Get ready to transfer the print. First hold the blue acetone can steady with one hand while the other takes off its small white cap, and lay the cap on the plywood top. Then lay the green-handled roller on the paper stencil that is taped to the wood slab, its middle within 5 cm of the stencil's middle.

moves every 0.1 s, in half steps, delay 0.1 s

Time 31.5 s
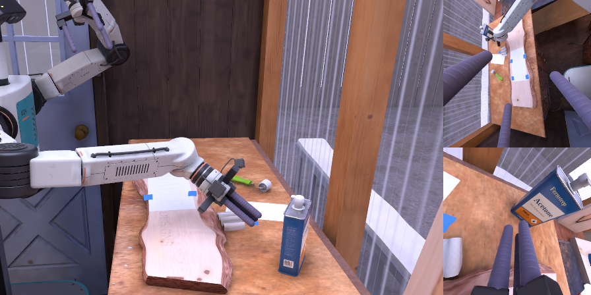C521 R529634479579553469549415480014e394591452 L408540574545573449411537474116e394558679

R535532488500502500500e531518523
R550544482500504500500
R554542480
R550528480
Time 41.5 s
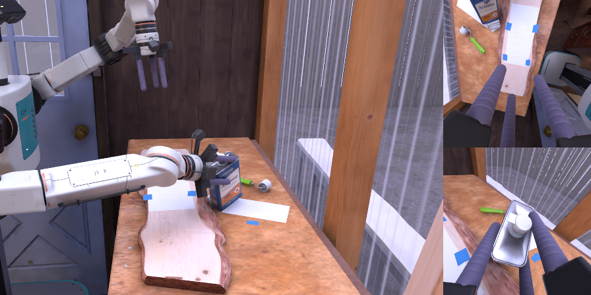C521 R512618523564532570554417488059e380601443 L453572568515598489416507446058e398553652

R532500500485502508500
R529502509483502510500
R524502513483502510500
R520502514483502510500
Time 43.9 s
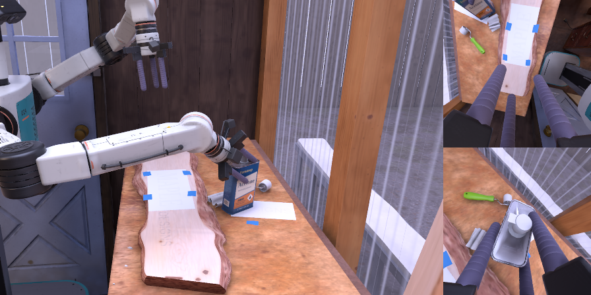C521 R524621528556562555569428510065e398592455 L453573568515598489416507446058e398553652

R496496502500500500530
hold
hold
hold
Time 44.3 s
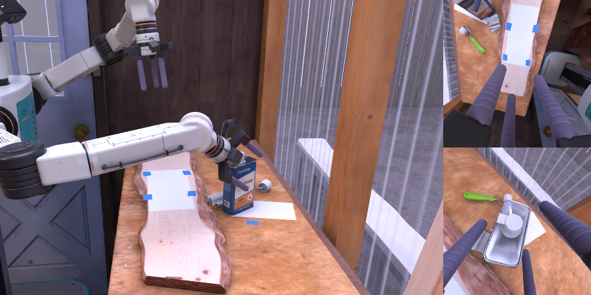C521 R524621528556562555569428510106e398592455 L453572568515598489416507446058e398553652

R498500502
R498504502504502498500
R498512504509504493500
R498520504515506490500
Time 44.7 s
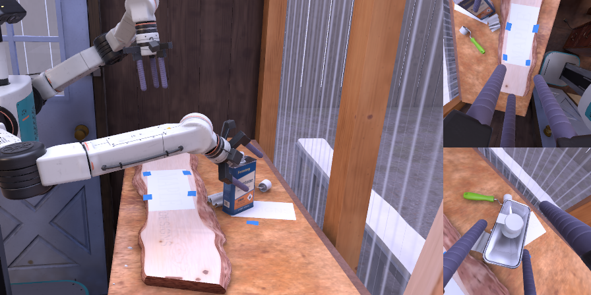C521 R524622528558560555568427508106e396593454 L453573569515598489416507446058e398553652

R498526504521508486500
R500530502526510483500
R500528502526510483500
R498526502522508483500
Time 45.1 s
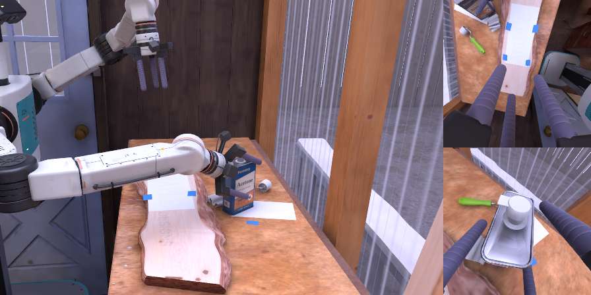C521 R525629529567544560560421491106e391601450 L453572568515598489416507446058e398553652

R498518502517506488500
R498512502511506493500
R498504502506504495500
R496500502502500498500
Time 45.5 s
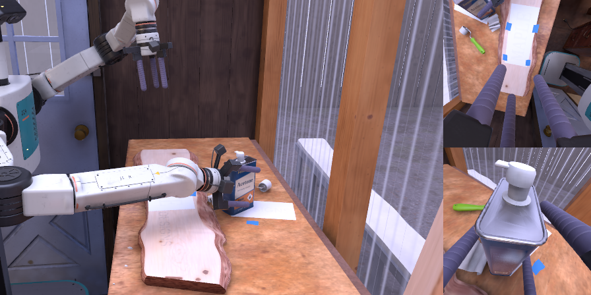C521 R525633529573532561554418479106e389605448 L453573568515598489416507446058e398553652

hold
R498496502500500500460
R498498502500500500460
R496498502500500500460
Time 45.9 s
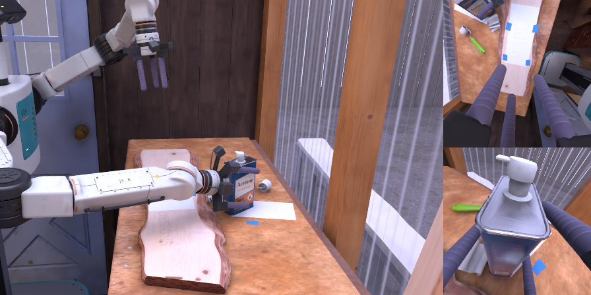C521 R525633528573531561553418479092e389605448 L453573568515598489416507446058e398553652

R496498502500500500468
hold
hold
hold
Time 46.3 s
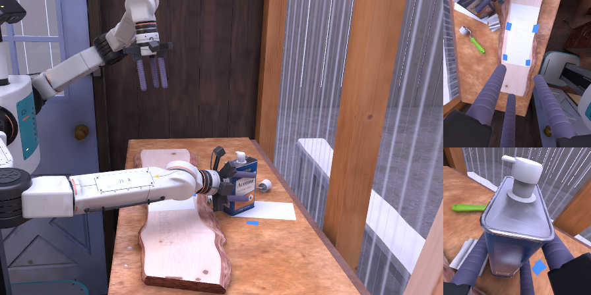C521 R525633528573532561553418479067e389605448 L453573568515598489416507446058e398553652

hold
hold
R496494502
R496484502
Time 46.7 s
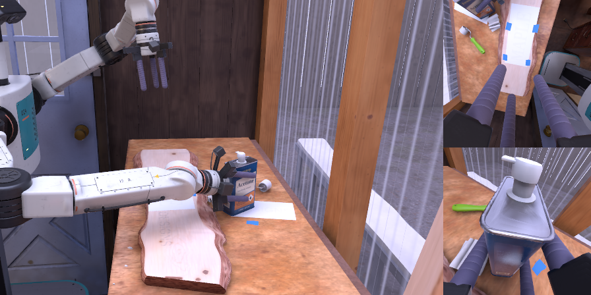C521 R525633529573532561553418479067e389605448 L453573568515598489416507446058e398553652

R496470504
R494448505
R493434505
R493442505
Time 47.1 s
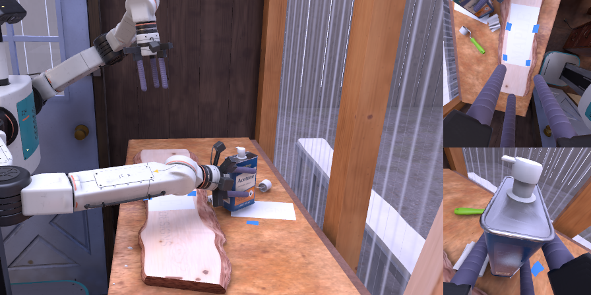C521 R525626529573532561553418479067e389602448 L453573568515598489416507446058e398553652

R494462505
R496480502
R496490502
hold
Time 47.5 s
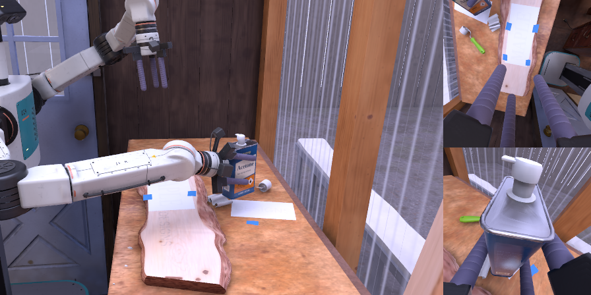C521 R524619529573532561553418479067e389600448 L453573568515598489416507446058e398553652

hold
hold
hold
R496496504
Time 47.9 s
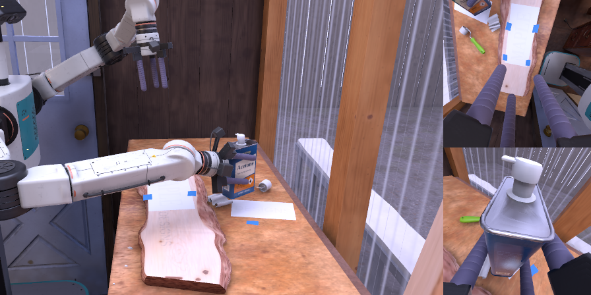C521 R524619529573532561553418479067e389600448 L453573568515598489416507446058e398553652

hold
hold
hold
R487494512500496498500 L500500502
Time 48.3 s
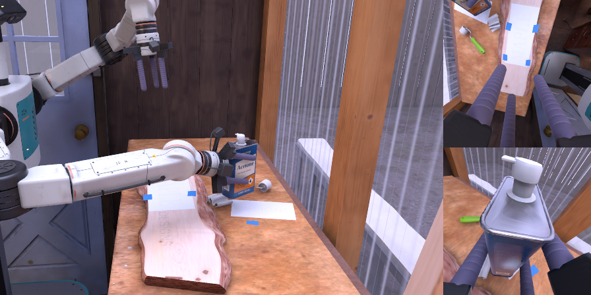C521 R524619529573532561553418479067e389600448 L453573568515598489416507446058e398553652

R472496521500492498500 L506502501502498502496
R452498538500488500500 L512506501503496506500
R433498552500482500500 L520512498505494507492
R421496565500478500500 L532518496507492509500
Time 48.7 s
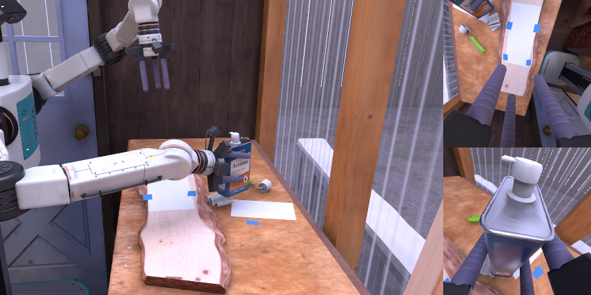C521 R517619535568531566554418483067e386601446 L456574568512599491417505444051e398552647

R413496570500474500500 L538522496507490511497
R410498573500474500500 L540526495507490511500
R410498573500474500500 L538530496507490509500
R408496575500472500500 L528528497505492507500
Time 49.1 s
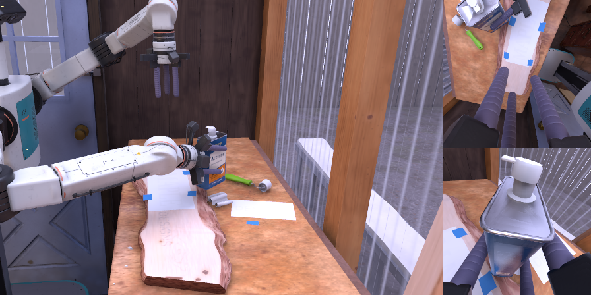C521 R498620550555531577556418493067e382602444 L465580567503600497421501439047e398553632

R410498573500472500500 L520524500504496504500
R415498568500476500500 L512516501
R424496559500478500500 L504510502500498500500
R444496543500484500500
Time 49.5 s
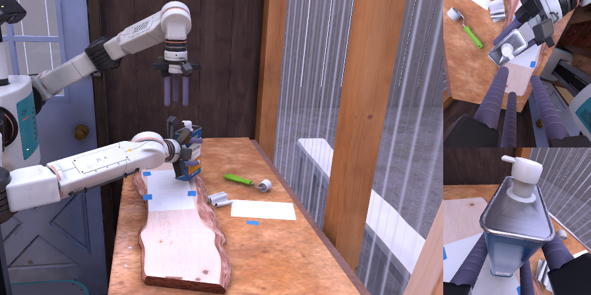C521 R480620565540532586557418504067e382602443 L470584566500600500423500436047e398556625

R467498526502490500500
R483498512
R493498505500498502500
hold
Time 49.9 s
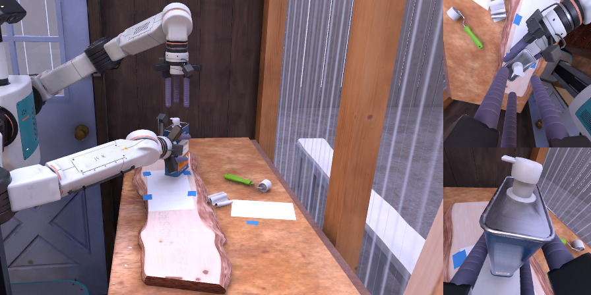C521 R473620569534531589556418507067e382603444 L470585566500600500423500436047e398556625

hold
hold
hold
R498496500 L492500503
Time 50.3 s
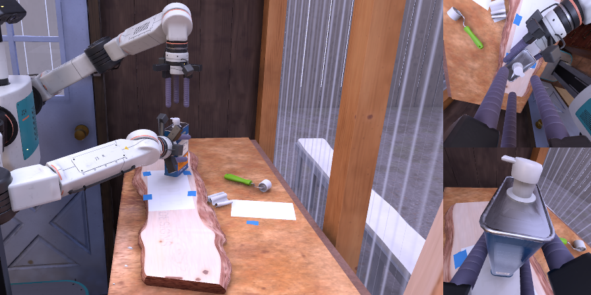C521 R473620569533531589557418508067e382603444 L470585566500600500423500436047e398556625

L491498505
hold
R496496502
hold
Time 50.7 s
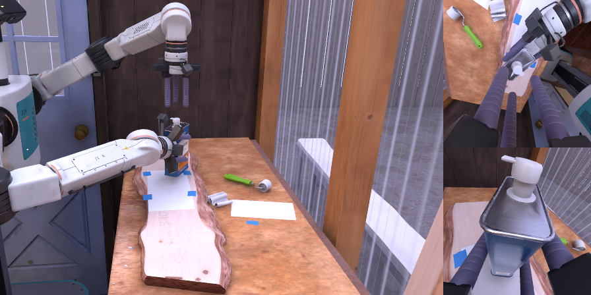C521 R474620569533531589557418508067e382603444 L469585566500600500423500436047e398555626

hold
L494512503
L494526501
L494544503502502500500
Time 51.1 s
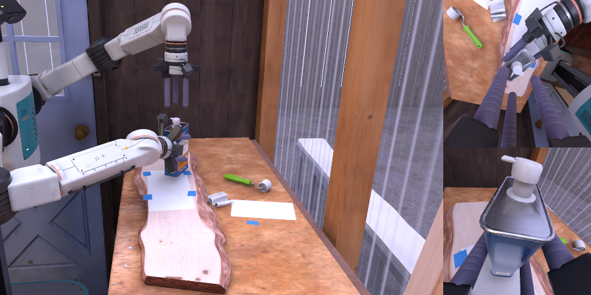C521 R473620569533531589557418508067e382603444 L469587566500600500423500436047e399557628

L494556501
L496546500
L496528500
L494510503
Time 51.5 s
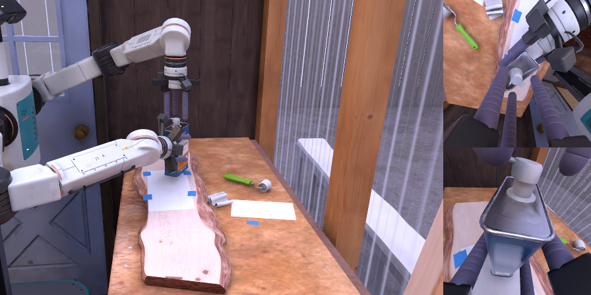C521 R474620569533531589557418508067e382603444 L469597566500600501423500437047e402562633

hold
hold
L496498502500500500463
hold
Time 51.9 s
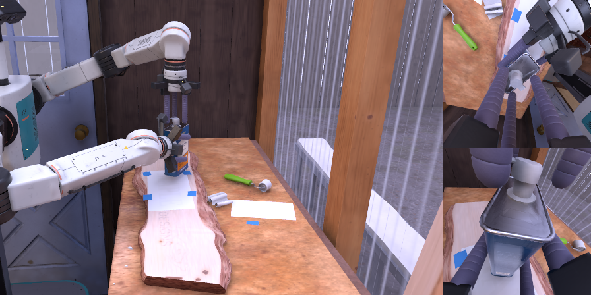C521 R473620569533531589557418508067e382603444 L469598566500600501423500437047e403562634

hold
hold
hold
hold
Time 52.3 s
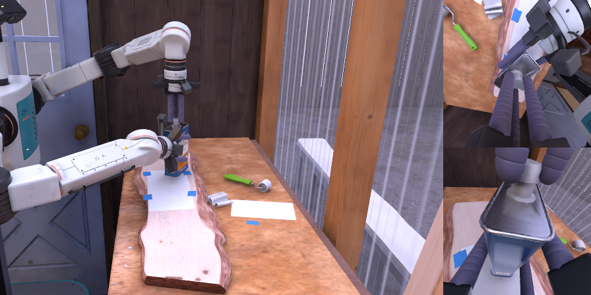C521 R473620569533531589557418508067e382603444 L469598566500600501423500437022e402562633

hold
L498494502
L498488502
L496480502
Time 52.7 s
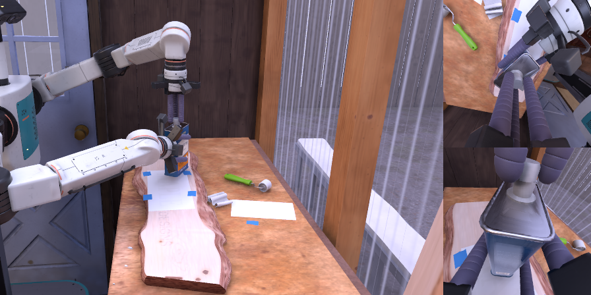C521 R474620569533531589557418508067e382603444 L469597566500600501423500437022e402561633

L494472503
L494474503
L496480502
L496488502
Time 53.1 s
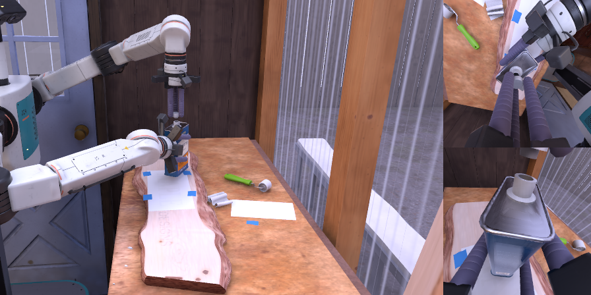C521 R473620569533531589557418508067e382603444 L469592566500600501423500437022e400559630

hold
hold
R505496491500502500500 L499498508
R516496478500504500500 L504496518
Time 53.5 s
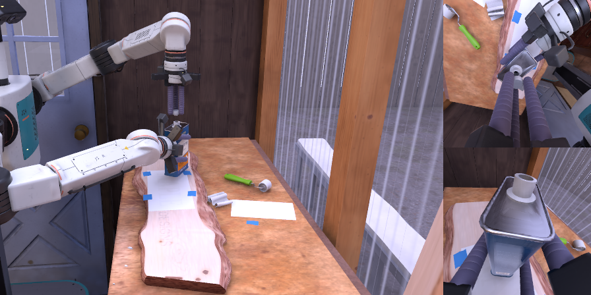C521 R474620569533531589557418508067e382603443 L469591566500600501423500437022e400558630

R531496454500506500500 L512496531
R545496436500510498500 L519498542
R554496423500512498500 L528508553
R559496415500512500500 L531520561
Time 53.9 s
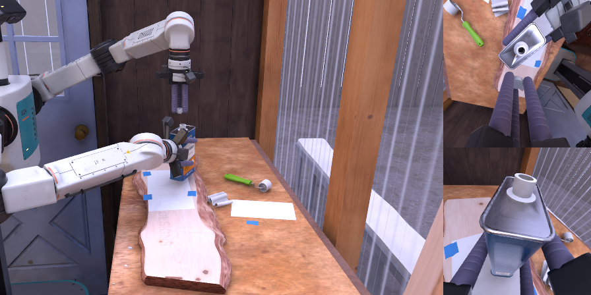C521 R482620557539531587557418504067e379603442 L473591573500600501423500437022e401559634

R562496410500512500500 L531536563
R562496412500514500500 L529546559
R562496412500514500500 L526552553
R561496413500514500500 L524552552
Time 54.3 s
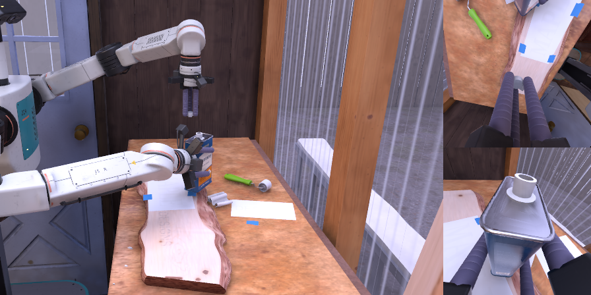C521 R497620537547531583557418499067e378603442 L481600586500600501423500437022e404564643

R561494413500514500500 L524554552
R561494413500514500500 L526554551
R562496412500514498500 L526554551498500498500
R562496410500514498500 L526556551
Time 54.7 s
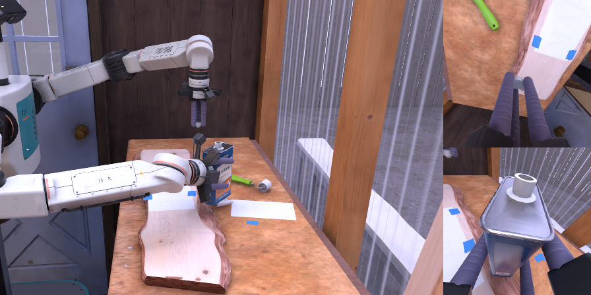C521 R511620517555532578557418493067e381603443 L487613597500600501423500437022e406571651

R561496413500514500500 L524556552
R560494413498516500500 L524554550500500500500e511544509
R561496413498516500500 L524554550e511542505
R559496413500514500500 L522558548
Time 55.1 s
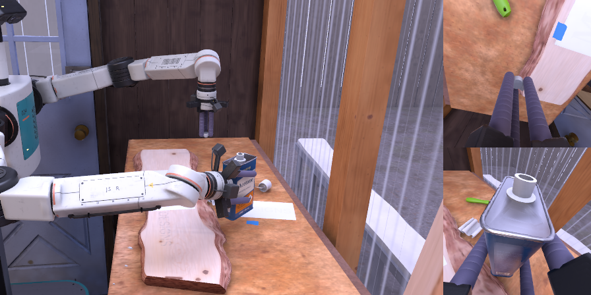C521 R526620497562532571556418488067e388603447 L493625608500600500423500437022e408580656

R555494417500512498500 L519558540
R552494424500512498500 L514558531
R543498437500512500500 L506550521
R533504452500510500500 L502540514
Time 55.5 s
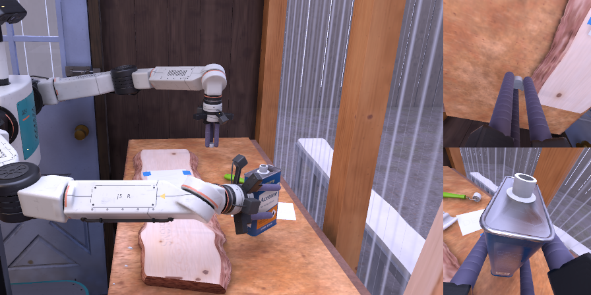C521 R538620479568532566554418483067e398603455 L498639615500600500423500437022e409586659

R528508461500508500500 L499532506
R526508463500506500500 L498532504
R521522469498506500500 L499532506
R510546483 L499536506
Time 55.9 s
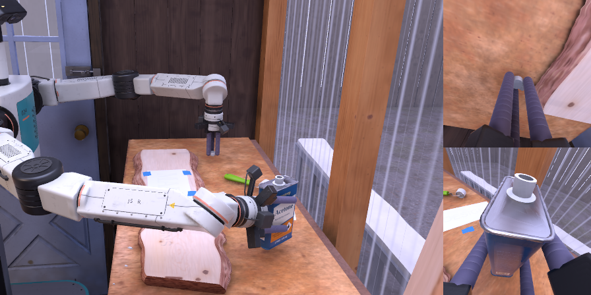C521 R545623470571532563554418480067e407603464 L498647617500600500423500437022e409591660

R501552494 L496530504
R498534500 L496518502
R494514505 L496508502
R491500505
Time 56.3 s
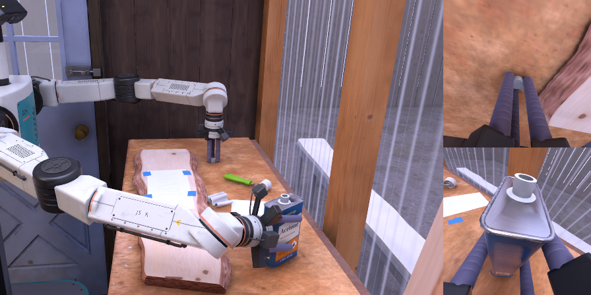C521 R547633467572532562554418480067e411607469 L499653617500600500423500437022e409593661

R491498505500500500500
hold
hold
R493496505
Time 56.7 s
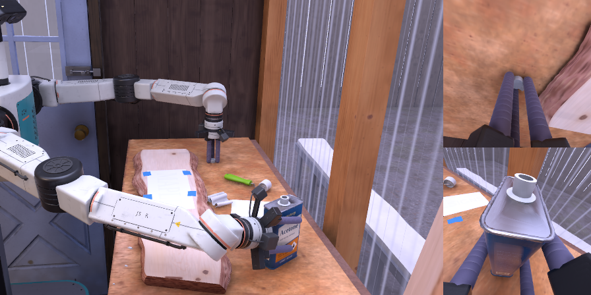C521 R547633467572532562553418480067e411607469 L499653617500600500423500437022e409593661

hold
hold
hold
hold
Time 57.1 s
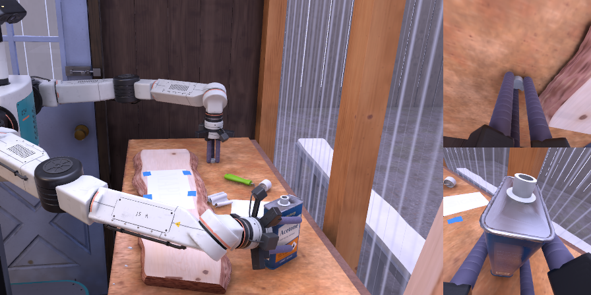C521 R547633467572532562553418480067e411607469 L499653617500600500423500437022e409593661

hold
hold
hold
R493496505500500500540 L496500502498500500524
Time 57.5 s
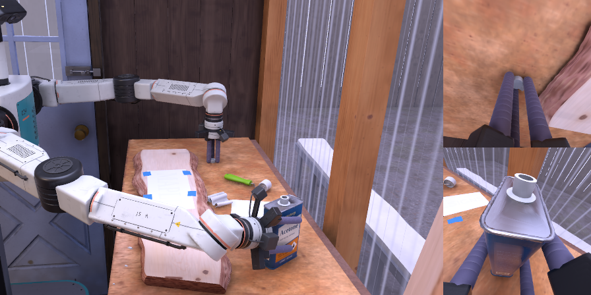C521 R547633467572532562553418480067e411607469 L499653617500600500423500437022e409593661

R493496505500500500540
R493496505500500500540
R493496505500500500535
L496502504
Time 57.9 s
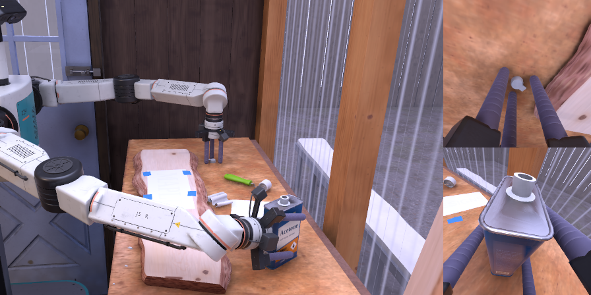C521 R547633467572532562554418480108e411607469 L499653617500600499423499437045e409594661

hold
R490496503 L496498502
R483494496 L496488502
R470488487 L496474500
